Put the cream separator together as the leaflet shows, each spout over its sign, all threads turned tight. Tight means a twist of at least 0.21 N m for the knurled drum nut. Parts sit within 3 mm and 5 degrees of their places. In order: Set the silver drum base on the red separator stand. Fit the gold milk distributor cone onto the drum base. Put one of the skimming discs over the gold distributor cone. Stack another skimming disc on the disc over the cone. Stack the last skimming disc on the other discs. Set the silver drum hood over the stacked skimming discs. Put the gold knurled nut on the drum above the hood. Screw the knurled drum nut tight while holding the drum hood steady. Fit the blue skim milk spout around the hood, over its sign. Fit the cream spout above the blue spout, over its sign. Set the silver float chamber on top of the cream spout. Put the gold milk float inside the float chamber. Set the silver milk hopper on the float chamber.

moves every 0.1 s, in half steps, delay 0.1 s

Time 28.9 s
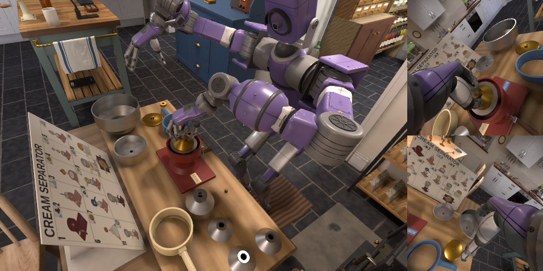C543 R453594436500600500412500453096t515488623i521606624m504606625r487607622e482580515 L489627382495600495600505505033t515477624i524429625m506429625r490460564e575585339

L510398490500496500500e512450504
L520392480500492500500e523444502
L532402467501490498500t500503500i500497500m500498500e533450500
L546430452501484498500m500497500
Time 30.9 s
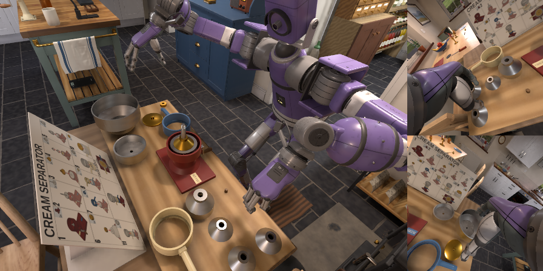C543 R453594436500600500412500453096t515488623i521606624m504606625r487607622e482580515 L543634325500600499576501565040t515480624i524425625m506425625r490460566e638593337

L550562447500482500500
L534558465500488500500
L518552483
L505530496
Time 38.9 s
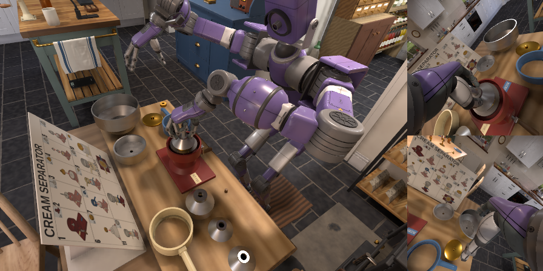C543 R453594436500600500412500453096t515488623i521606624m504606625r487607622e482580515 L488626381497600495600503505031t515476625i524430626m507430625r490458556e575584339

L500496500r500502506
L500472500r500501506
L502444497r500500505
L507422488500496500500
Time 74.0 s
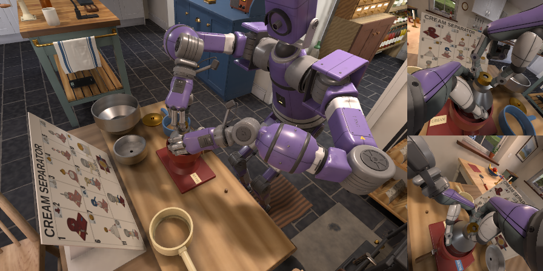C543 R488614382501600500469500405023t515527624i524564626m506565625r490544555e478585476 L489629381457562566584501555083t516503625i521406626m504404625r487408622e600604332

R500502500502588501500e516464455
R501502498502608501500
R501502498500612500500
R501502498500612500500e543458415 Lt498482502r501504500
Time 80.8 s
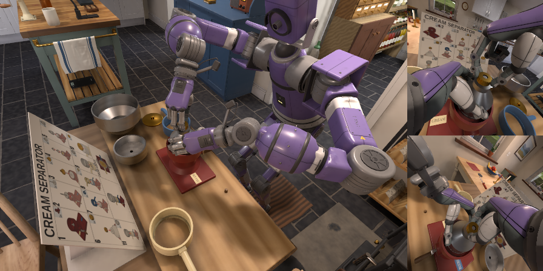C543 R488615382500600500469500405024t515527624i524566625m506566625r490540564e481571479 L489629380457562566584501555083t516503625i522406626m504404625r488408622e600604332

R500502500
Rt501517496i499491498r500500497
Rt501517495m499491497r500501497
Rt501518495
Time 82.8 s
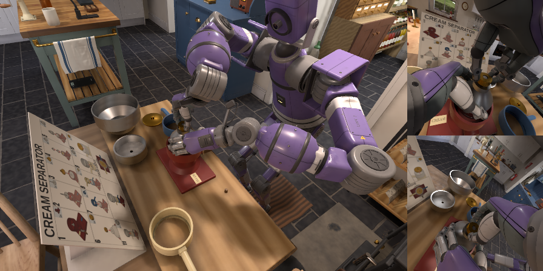C543 R488615381500600500452500588023t515527624i524565625m506565625r490543556e511563433 L489629381457562566584501555083t515503625i521406626m504404625r487407621e600604332

Rt499500500i500499500m500501500 Lt500482502
R498504499498482499500t499499500i500501500e492484514
R499504502498436499500t499499500i500501500m500501500e461462546
R500502500500404500500t500498500i500502500m500502500e436464569
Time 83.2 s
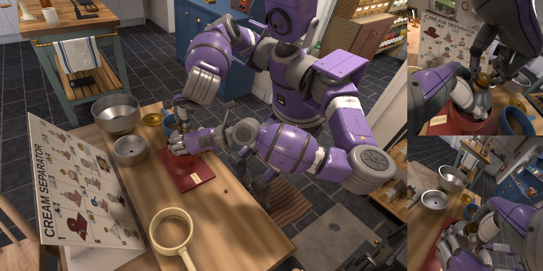C543 R488615381500600500458500591027t514525624i524566625m506567625r490543556e517563429 L489629380457562566584501555083t515503625i521406626m504404625r487408621e600604332

R503498500500388500500t500498500i500503500m500503500e417486581
R501498498498386499500t500497500i500503500m500503500
R500498500498386499500t500498500i500503500
R500500500500386500500r500499502e439496589
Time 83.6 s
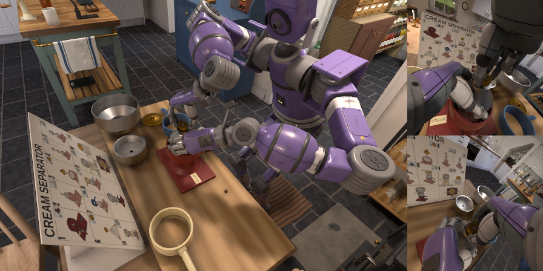C543 R488615381500600500406500534032t514522624i524569625m506570625r490543556e502558444 L489629380457562566584500555083t516503625i521406626m504404625r487408621e600604332

R500502503500384500500t501500500m500501500r500499505e431524593
R499502502500384500500r500499505
R498502503500386500500r500499505
R499502502500388500500r500499505e457536585
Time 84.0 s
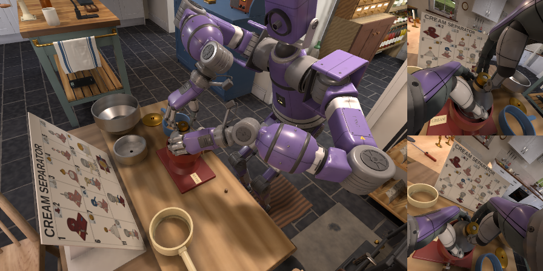C543 R488615381500600500411500454034t515522624i524571626m506571625r490542560e489561463 L489629380457562566584500555083t516503625i521406626m504404625r487408621e600604332

R499502502501386498500r500499505
R497502500500402497500t500504500i500496500m500497500
R496504499498440499500t500505500i500494500m500495500
R498504499500476500500t500505500
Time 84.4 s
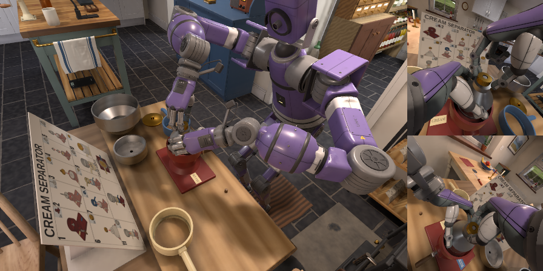C543 R488615382500600500465500406031t515524624i524569626m506570625r490540566e482569478 L489629380457562566584501555083t516503625i521406626m504404625r487408621e600604332

Rt500500499i500494500m500495500
R501502498501514498500t500499500i500499500m500495500
R500502500501554498500t500504499i499498499m500499499e513472480
R502502501501592498500t501514497i499495498m500497498r500500498
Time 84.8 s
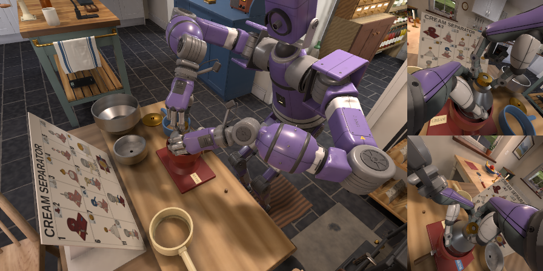C543 R488615381500600500462500407027t515523624i524565626m506565626r490540566e481571478 L489629381457562566584501555083t516503625i521406626m504404625r487408621e600604332

R503500500500612500500t502523494i498491497m500493497r500500497e536448435
R501500498499616502500t503523493i498489497m499489496
R498500499499618502500m499488496r500500497e551468406
R498500499500620500500m499487495r500500497
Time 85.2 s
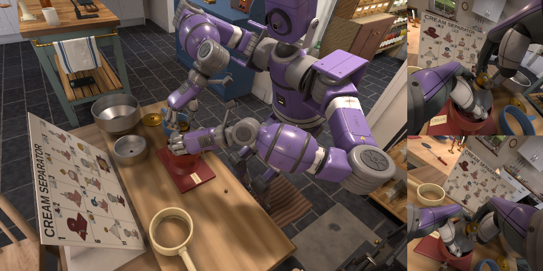C543 R488615381500600500408500460023t515528624i524565625m506567625r490540563e487562466 L489629380457562566584501555083t516503625i521406626m504404625r487408621e600604332

R500500500502618501500m500488495e557496403
R501500498502616501500r500501497
R501500498500618500500
R500502500500612500500e557524420 Lt498481501i499508501m500506500
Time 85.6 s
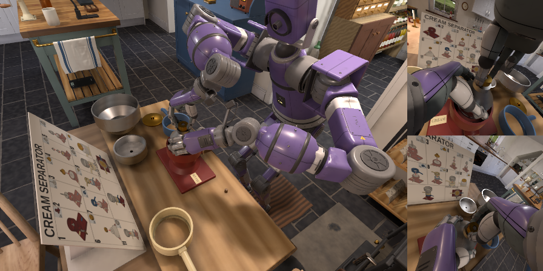C543 R488615381500600500409500542023t515528624i523565625m507566625r490541559e498561447 L489629380457562566584501555083t515503625i521406626m504404625r487408621e600604332

R499502502502594501500t502521493r500501497e563506435
R500500500502576501500e566496445
R500502500500566500500e566498452
R498500499500550500500t501511497i499495498m499494498r500500501e556504462
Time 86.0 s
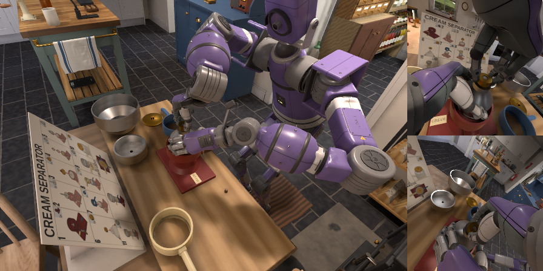C543 R488616381500600501452499588022t515528624i523564625m507566625r490542556e510564433 L489629380457562566584501555083t515503625i522406626m504404625r487408621e600604332

R500498497t500501500i500501500m500500501
R500500500500482500500t500499500m500501500e494484515
R499502502500436500500t500498500i500501500m500501500e460462547
R499500502498404499500t500498500i500502500m500502499e434462568
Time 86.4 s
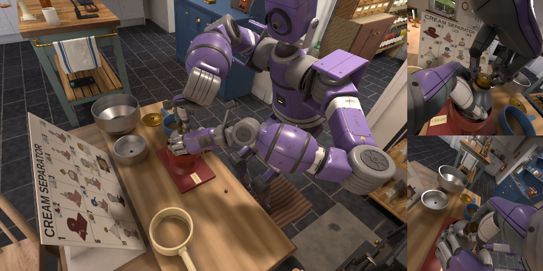C543 R488616381500600501457499590026t516526624i524566625m506567625r490542557e517563429 L489629380457562566584501555083t515503625i522406626m504404625r487408621e600604332

R500498500498390499500t499498500i500503500m500503500e417486581 Lt500482502
R500498500498384499500t499498500i500503500m500503500e417496588
R500498500500384500500i500502500r500499501
R500500500500384500500i500502500r500499504
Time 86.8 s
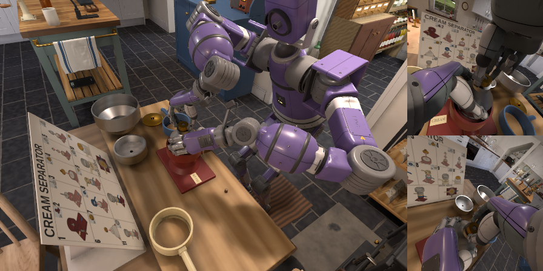C543 R488615381500600500406500534031t515523624i524569625m506570625r490542558e502559444 L489629380457562566584500555083t515503625i522406626m504404625r487408621e600604332

R502502501500386500500r500499505e435516594
R500502503500384500500r500499505
R499502502500386500500r500499504
R497502500501384498500r500500503
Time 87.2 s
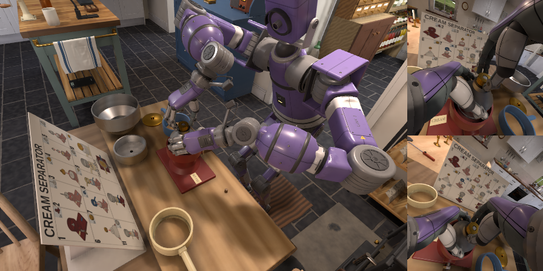C543 R488615381499600500411500454033t515523624i524571625m506571625r490540563e489561463 L489629380457562566584500555083t515503625i522406626m504404625r487408621e600604332

R497502500501386498500r500500502e462548574
R497502500500404497500t500504500i500496500m500496500
R497502500498442499500t500505500i500495500m500495500r500500501
R498502499498478499500i500495500m500495500
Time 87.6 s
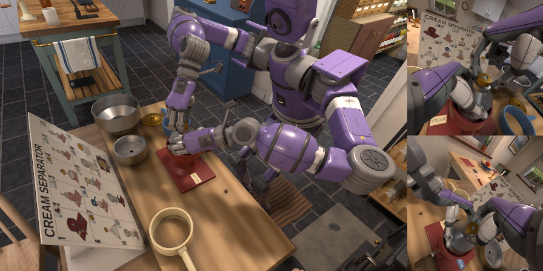C543 R488615382499600500464500407030t515524624i524569625m506569625r490540565e481570478 L489629380457562566584500555083t515503625i522406626m504404625r487408621e600604332

Rt500499500i500495500m500495500
R500502500501500498500t500501500i500499500m500499500
Rt500511498i499495499m500496499r500500499
Rt501520495i499492498m500494497r500500497
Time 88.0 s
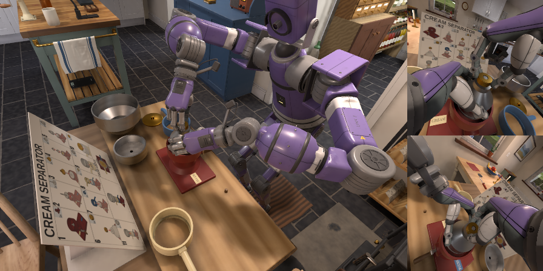C543 R488615382500600500469500405027t516524625i524566626m506565626r490540566e481572479 L489629380457562566584501555083t516503625i522406626m504404625r487408621e600604332

R500502500500514500500t502524492i498489496m500490495
R502502501500552500500r500500497e514466481
R503502500501590498500t502523493i498487496m499488496r500500497
R501502498500610500500
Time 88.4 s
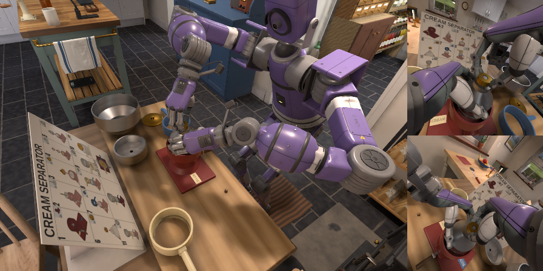C543 R488615382500600500448500415023t515528624i524566625m507566625r490540563e482569477 L489629381457562566584500555083t516503625i522406626m504404625r487408621e600604332

R500502497500616500500r500500497e543460415
R498502499500620500500
R500502500502620501500i499489497r500501497
R501502498502618501500e557496400
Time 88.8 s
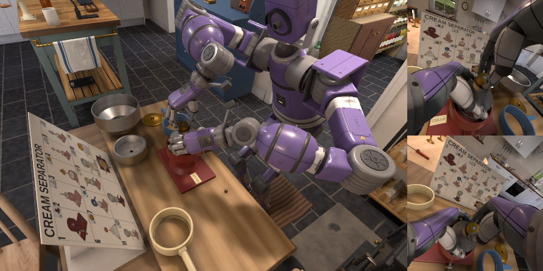C543 R488615382501600499402501481023t514527624i524564625m506565625r490541559e490561462 L489629381457562566584501555083t515503625i522406626m504404625r487408621e600604332

R501502498502616501500
R501502498500618500500r500501498 Lt499482501m500506501r501505500
R500504500501614498500e558526419
R500504500501594498500e563506432
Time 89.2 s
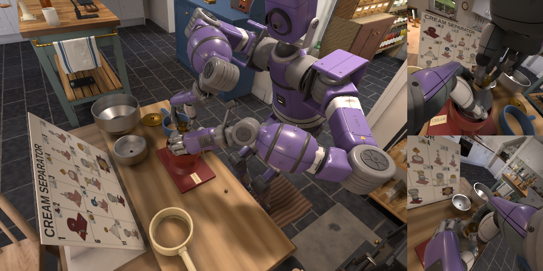C543 R488615381500600499420500560023t514527624i525564625m506565625r490542557e501563443 L489629380457562566584500555083t515503625i522406626m504404626r488408621e600604332

R501504498502578501500e569496444
R500504500500570500500t504523493m500489496r500501500e568498449
R500502497498548499500t502511497i499495498m500495498e552506461
Rt499500500i500501500m499500500r500499500
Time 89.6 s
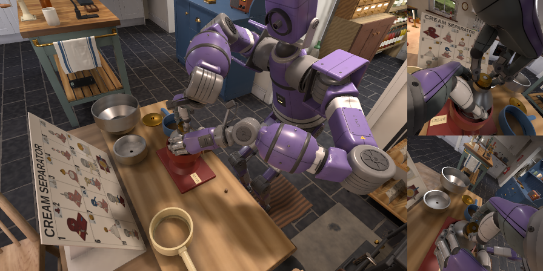C543 R488615382500600500463500593023t515527624i525564625m506565625r490543556e514563431 L489629380457562566584501555083t515503625i522406626m504404626r488408621e600604332

R498502499500476500500t500499500m500501500r500499500e489484514
R500504500501430498500t500498500i500502500m500502500e457464550
R502502501501398498500t500498500i500502500m500502500e431468573
R502500501498388499500t500497500i500503500m500503500e416490582
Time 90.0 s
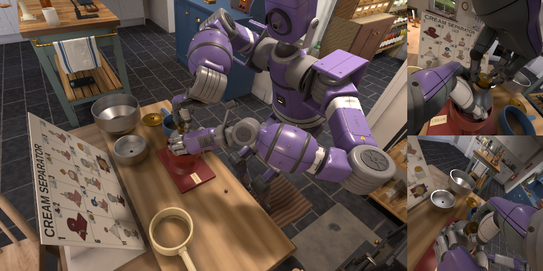C543 R488616382500600501440499580028t515524624i525566625m506567625r490542556e513561433 L489629380457562566584501555083t515503625i522406626m504404626r488408621e600604332

R498498499497384500500t500497500i500504500m500505500
R498498499497384500500t500498500m500503500
R502498501500386500500r500499503
R502500501501384498500t500501500i499501500r500499505e432524594
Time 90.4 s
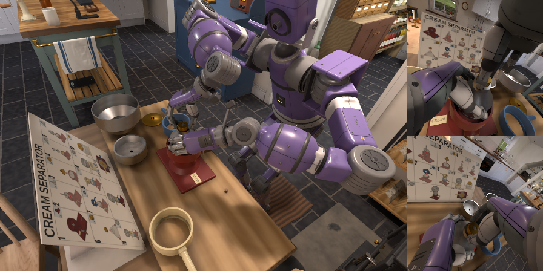C543 R488615381500600500401500510034t514521624i525570625m506571625r490542556e498558450 L489629380457562566584500555083t515503625i522406626m504404626r488408621e600604332

R499502502500384500500r500498506
R499504502500384500500r500499506
R499502502500388500500r500500505
R499502502501388498500e466544569
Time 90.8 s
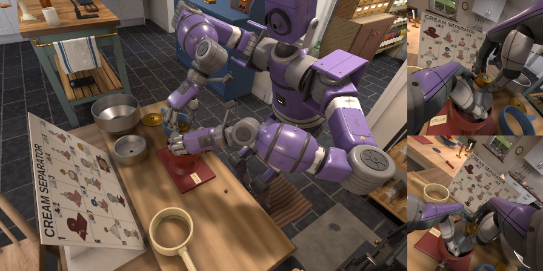C543 R489615382500600500425500434034t515522624i524571625m506571625r490540563e486563468 L489629380457562566584500555083t515503625i522406626m504404626r488408621e600604332

R497502500501408498500t500505500i500495500m501495500r500500502
R497502500498450499500
R498504499498482499500t500505500i500495500m500495500
Rt501500500m500499500
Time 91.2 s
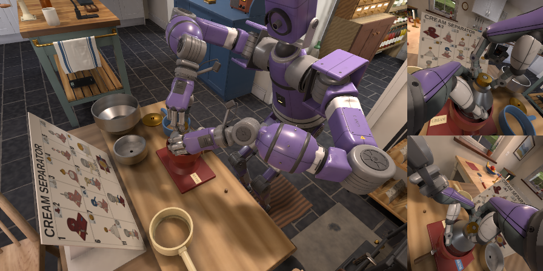C543 R488615382500600499468499405027t515526625i524567626m507567625r490540566e481571479 L489629380457562566584501555083t516503625i522406626m504404626r488408621e600604332

R500502500501520498500t501508498i499496499m500497499r500500499
R500502500501562498500t501517495i499493498m500493497r500500497
R501502498501598498500t502524493i498489497m499489496e528454446
R501502498500614500500t502522493r500500497
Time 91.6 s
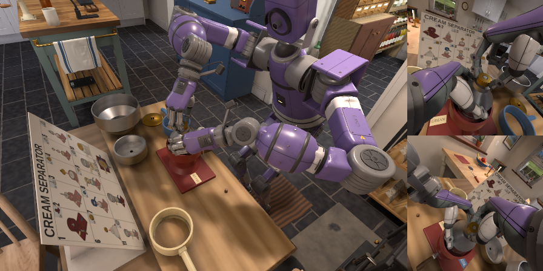C543 R488616382500600500445500417024t515528624i524566625m507567625r490540564e482569477 L489629381457562566584501555083t516503625i522406626m504404626r488408621e600604332

R501502498500618500500m499488496r500500497e546458412
R500502500500620500500i499489497
R500502500502620501500r500500497
R501502498502618501500r500501497e556502402
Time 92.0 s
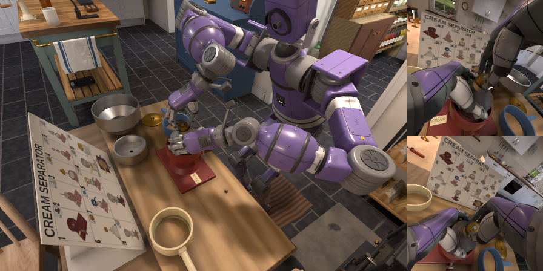C543 R488616382500600499401500485023t515528624i524565625m506566625r490540561e490561461 L489629381457562566584501555083t515503625i522406626m504404626r488408621e600604332

R500500497500618500500
R500502500500616500500
R500502500500608500500i498490497r500501498e559518424
R500502500502590501500e568498436
